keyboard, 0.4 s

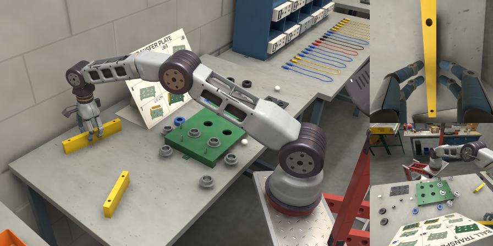R -348 852 1117, 0 100 0, -64 0 76, 30, tips 19 -22 147, 18 24 146, -18 24 146, -18 -24 146. Base. Camera 892, 1 58 81, 100 -1 0

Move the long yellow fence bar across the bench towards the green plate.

> f2 x5 thumb 0 2 0 index 0 -3 -1 middle 0 -2 -1 ring 0 3 -1
